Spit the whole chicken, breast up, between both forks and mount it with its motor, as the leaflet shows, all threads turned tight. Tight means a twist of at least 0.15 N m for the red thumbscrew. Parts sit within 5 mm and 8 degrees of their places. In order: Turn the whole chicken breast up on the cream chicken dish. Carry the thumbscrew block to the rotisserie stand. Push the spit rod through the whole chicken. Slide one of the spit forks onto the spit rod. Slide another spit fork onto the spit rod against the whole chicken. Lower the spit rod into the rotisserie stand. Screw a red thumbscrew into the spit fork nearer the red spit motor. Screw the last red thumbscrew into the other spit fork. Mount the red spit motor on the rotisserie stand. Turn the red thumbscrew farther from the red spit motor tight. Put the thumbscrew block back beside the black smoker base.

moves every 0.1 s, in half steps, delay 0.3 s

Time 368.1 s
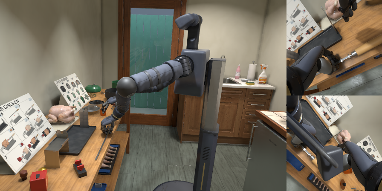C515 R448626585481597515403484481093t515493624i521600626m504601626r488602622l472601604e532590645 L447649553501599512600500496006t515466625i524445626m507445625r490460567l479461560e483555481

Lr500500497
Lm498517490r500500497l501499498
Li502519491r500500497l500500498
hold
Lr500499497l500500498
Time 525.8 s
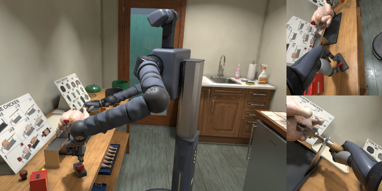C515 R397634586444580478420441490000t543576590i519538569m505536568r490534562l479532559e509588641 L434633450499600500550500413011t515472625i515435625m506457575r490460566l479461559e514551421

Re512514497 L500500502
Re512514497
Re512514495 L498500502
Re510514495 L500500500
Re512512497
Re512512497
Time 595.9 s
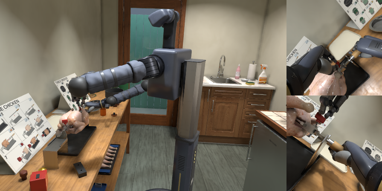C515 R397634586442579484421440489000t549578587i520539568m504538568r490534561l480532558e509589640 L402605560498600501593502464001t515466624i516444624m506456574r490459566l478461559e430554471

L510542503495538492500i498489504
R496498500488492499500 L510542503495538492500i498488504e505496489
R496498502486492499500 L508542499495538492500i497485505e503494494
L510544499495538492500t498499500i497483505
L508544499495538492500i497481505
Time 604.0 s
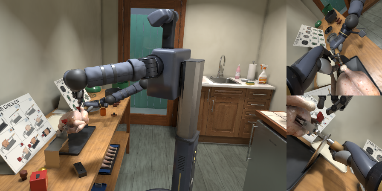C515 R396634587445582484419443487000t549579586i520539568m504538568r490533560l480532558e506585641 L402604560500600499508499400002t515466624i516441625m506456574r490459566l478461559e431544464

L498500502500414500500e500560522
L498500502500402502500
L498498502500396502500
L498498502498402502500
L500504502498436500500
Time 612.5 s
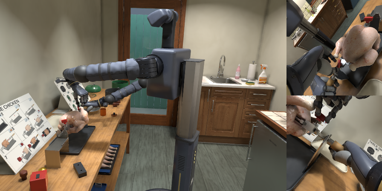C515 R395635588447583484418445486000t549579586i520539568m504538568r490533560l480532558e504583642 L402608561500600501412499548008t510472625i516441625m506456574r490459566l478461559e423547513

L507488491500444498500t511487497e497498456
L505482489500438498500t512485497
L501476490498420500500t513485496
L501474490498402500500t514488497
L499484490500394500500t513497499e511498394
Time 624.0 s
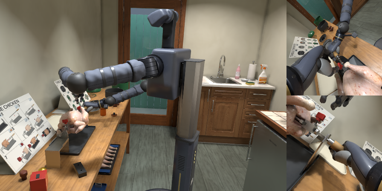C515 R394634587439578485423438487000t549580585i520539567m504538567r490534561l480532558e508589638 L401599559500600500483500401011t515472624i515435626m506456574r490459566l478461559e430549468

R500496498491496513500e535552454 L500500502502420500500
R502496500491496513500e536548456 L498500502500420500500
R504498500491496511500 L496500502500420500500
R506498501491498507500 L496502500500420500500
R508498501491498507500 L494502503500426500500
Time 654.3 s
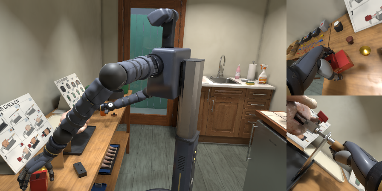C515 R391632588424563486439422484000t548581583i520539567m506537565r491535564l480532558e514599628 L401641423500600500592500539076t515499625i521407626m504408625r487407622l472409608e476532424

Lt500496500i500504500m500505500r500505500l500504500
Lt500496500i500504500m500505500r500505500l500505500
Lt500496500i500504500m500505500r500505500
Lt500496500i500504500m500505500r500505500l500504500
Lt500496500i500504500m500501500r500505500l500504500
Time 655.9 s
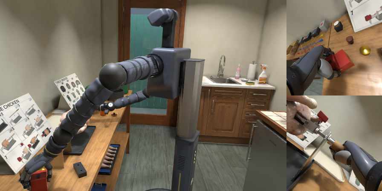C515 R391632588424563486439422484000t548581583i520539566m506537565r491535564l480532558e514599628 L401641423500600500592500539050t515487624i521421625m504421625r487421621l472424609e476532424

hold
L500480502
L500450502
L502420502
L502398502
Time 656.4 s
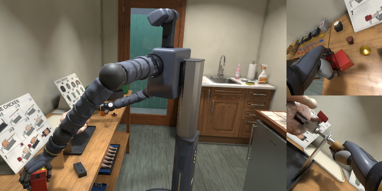C515 R391632588424563486439422484000t548581583i520539566m506537565r491535564l480532558e514599628 L401641423500600500592500539049t516486624i520421625m504421625r487422621l472425609e476532424

L501390508
L502394520500504502500
L503410544498512504500e544472497
L503432570499520506500
L503454590499524510500
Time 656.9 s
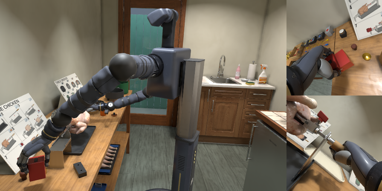C515 R391632588424563486439423484000t548581583i520539566m506537565r491535564l480532558e514599628 L401620423500600500592500539049t516486624i520421625m504421625r488422621l472425609e486522422

L502468600499526510500t501459487i500524495
L503476604499526510500
L503482604499528510500
L503496592499526510500
L504518574499520508500
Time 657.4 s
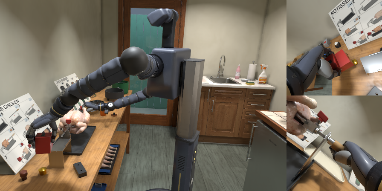C515 R391632588424563486439422484000t548581583i520539566m506537565r491535564l480532558e514599628 L401604442493600499597507521049t516486624i520421625m504421625r488422621l472425609e494518421

L503534550499512506500
L502538524500506502500
L503530508
L502512502
L502500502
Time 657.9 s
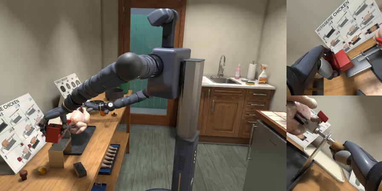C515 R391632588424563486439422484000t548581583i520539566m506537565r491535564l480532558e514599628 L402606464485599499599515501049t516486624i521421625m504421625r488422621l472425609e490524421

L502496502500500502500
hold
hold
L506506497504506498500
L510514495506510497500
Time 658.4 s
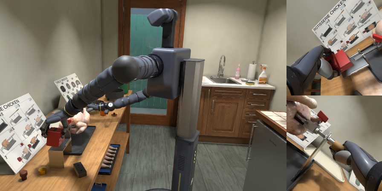C515 R391632588424563486439423484000t548581583i520539566m506537565r491535564l480532558e514599628 L402611465485599500599515500049t516486624i521421625m504421625r488422621l472425609e487525421

L510516495
L504514500502502500500
L502510502
L502506502
L506500503
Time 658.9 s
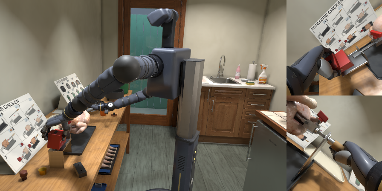C515 R391632588424563486439423484000t548581583i520539566m506537565r491535564l480532558e514599628 L403614464486599503599514496049t516486624i521421625m504421625r488422621l472425609e488525421

L508498503
L508496503
L506496501
L500498500499500492500t500459487
L496502500500500482500
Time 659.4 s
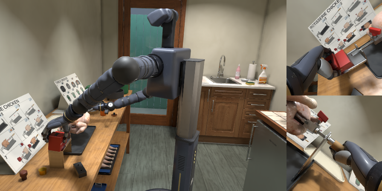C515 R391632588424563486439423484000t548581583i520539566m506537565r491535564l480532558e514599628 L404616464486599504599514496049t516486624i521421625m504421625r488422621l472425609e488526421

L492504503502500480500
L492502503502500480500
L496500502
L498500502500502496500
hold
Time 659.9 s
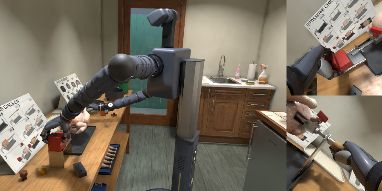C515 R391632588424563486439423484000t548581583i520539566m506537565r491535564l480532558e514599628 L403617464496600504600504496049t515486624i520421625m504421625r488422621l472425609e483524423

hold
hold
L502500502
L501500508
L501498512
L501498514
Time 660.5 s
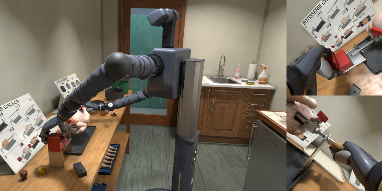C515 R391632588424563486439423484000t548581583i520539566m506537565r491535564l480532558e514599628 L402617464501600504600499496049t515486624i521421625m504421625r488422621l472425609e481523423

L500498516
L502498516
L501498514
L501498514
L501498514
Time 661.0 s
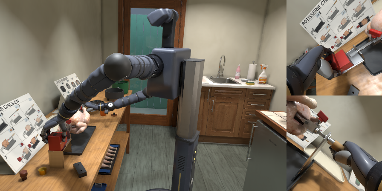C515 R391632588424563486439423484000t548581583i520539566m506537565r491535564l480532558e514599628 L402617467501600504600499496050t515486624i520421625m504421625r488422621l472425609e480524423

L501498514
L501498514
L501498514
L501498514
L500498516
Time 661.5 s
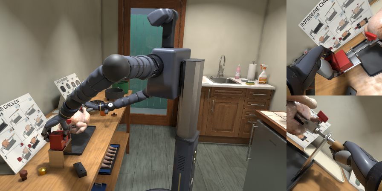C515 R391632588424563486439423484000t548581583i520539566m506537565r491535564l480532558e514599628 L402617470501600504600499496050t515486624i520421625m504421625r488422621l472425609e479525424

L500498516
L501498514
L501498512
L501498512
L501498514
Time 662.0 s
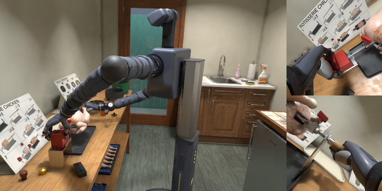C515 R391632588424563486439423484000t548581583i520539566m506537565r491535564l480532558e514599628 L402617473501600504600499496050t515486624i520421625m504421625r488422621l472425609e477526424

L501498514
L501498510
hold
Lt503459487i500524495
hold
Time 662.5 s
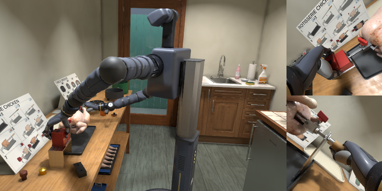C515 R391632588424563486439423484000t548581583i520539566m506537565r491535564l480532558e514599628 L402617476501600504600499496050t515486624i520421625m504421625r488422621l472425609e476527425

L502496502500500500500
hold
L500496502
hold
L502496502
hold
L502496502
hold
Lt502460489i500522495m500513497r500505500
L502498502t501480497i500511499m500506499r500502500
Lt500501500i499500500m501500500r500500499
Lt500501500i500498500m500498500r500498500l500498500
Lt500502500i500497500m500497500r500497500l500496500
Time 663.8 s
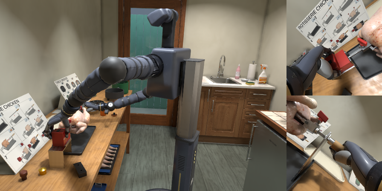C515 R391632588424563486439423484000t548581583i520539566m506537565r491535564l480532558e514599628 L402617476501600504600499496050t515486624i521421626m504421625r488422621l472425609e476527425

Lt500502500i500496500m500496500r500496500l500495500
Lt500508499i500492500m500492500r500492500l500488500
Lt500513499i500487500m500486500r500486500l501486498
Lt500510500i500491500m500490500r500490500
Lt500504501m500496500r500495500
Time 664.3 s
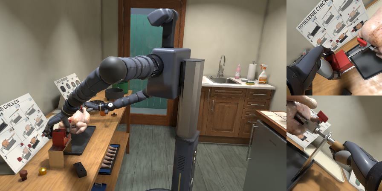C515 R391632588424563486439423484000t548581583i520539566m506537565r491535564l480532558e514599628 L402617476501600504600499496057t515490625i521418626m504418625r488418621l472422609e476527425

Ll500498500
Lt500499500
hold
Ll500498499
hold
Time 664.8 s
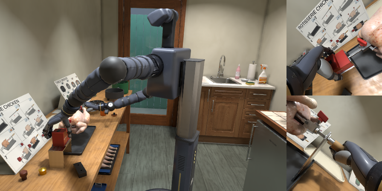C515 R391632588424563486439423484000t548581583i520539566m506537565r491535564l480532558e514599628 L402617476501600504600499496079t515501625i521407626m504407625r487406621l473407608e476527425

L500490502
L500474502
L500456502
L500444502
L502446502
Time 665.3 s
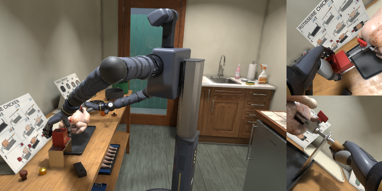C515 R391632588424563486439423484000t548581583i520539566m506537565r491535564l480532558e514599628 L402615476501600504600499496078t515500624i521407626m504407625r487406621l473407608e476527424

L502456502
L500470502
hold
L500496500
hold
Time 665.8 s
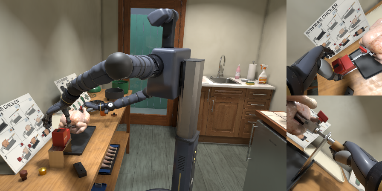C515 R391632588424563486439423484000t548581583i520539566m506537565r491535564l480532558e514599628 L402603476501600504600499496078t515500624i521407626m504407625r487406621l473407608e481523423

hold
L502500502
Li500499500m500501500
Lt500503500i499496500m500516496r500509500l499500500
Lt500507500i496492499m500539479r500530491l502520502
Lt500510499i495490498m501544461r502548468l506547489
Lt500509499m502530457r503541449l507551462
Li498496499m502511471r502520459l503529451
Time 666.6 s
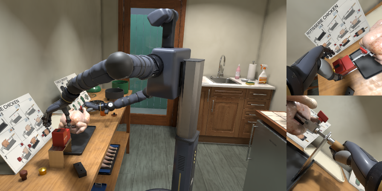C515 R391632588424563486439423484000t548581583i520539566m506537565r491535564l480532558e514599628 L402602476501600504600499496078t515501624i521405626m504411625r487408622l473408608e482523423

Lr501504478l501506466
Lm500500496l499497488
Lt500497501i500501500r500500497l500499497
L502498516t500487502i500509502r500500498l500500498
L500496540498498500500t500484501i500512501
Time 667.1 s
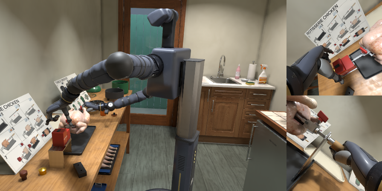C515 R391632588424563486439423484000t548581583i520539566m506537565r491535564l480532558e514599628 L402602476501600504600499496072t515512623i515394624m506456576r490459570l479462564e482523423

L498496555i500516501
L498498559498498502500t500491499i500512500
L498498559498496502500t500488500i500513500
L498496559498496500500t500492500i500505500
L500498558496498500500t500494500i500505500
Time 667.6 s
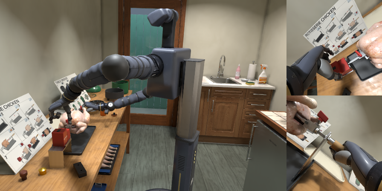C515 R391632588424563486439423484000t548581583i520539566m506537565r491535564l480532558e514599628 L402601483501600503600499497050t515497625i515408625m506456575r490460566l478461560e477525424

L500500556t500496500i500505500m500500499l501500499
L500506554498498500500t501483498i501518498m500500497r500500497l501499498
L499518550t500496500i500506500m500501500r500500499l500500499
L500534536498498500500t500503500i499496500r500500501l500500501
L500546518i499491501l500500501
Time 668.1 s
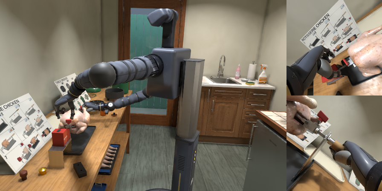C515 R391632588424563486439423484000t548581583i520539566m506537565r491535564l480532558e514599628 L402601499500600501600500499033t515486624i515420625m506456574r490460566l478461560e465533429

L501546510r500500501
L501538508t500502500
L501524510
L501508510
L503502512m500499501
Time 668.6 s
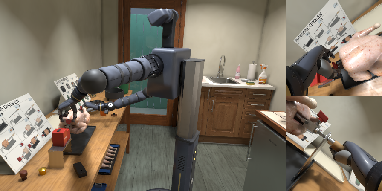C515 R391632588424563486439423484000t548581583i520539566m506537565r491535564l480532558e514599628 L401611507500600499600500501030t515484624i515422625m506457574r490460566l479461560e456540435

L503502514
L501502512
L499498508
L501498508
L501498508
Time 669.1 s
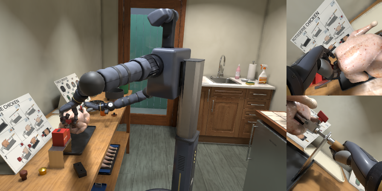C515 R391632588424563486439423484000t548581583i520539566m506537565r491535564l480532558e514599628 L402614509500600500600500501031t515485624i515422626m506456574r490460566l479461560e454542437

L501498508
hold
L500498504t503500501
L502498500
L501498494i501499500
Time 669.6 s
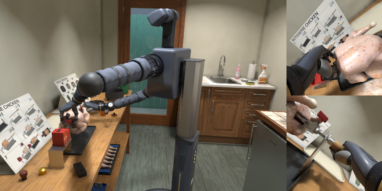C515 R391632588424563486439423484000t548581583i520539566m506537565r491535564l480532558e514599628 L401614510500600499600500501031t513485624i515422625m506456575r490460566l479461560e453543438

L503498490
L503498490t502499500
L501500494t500500499
Lt499500500
hold
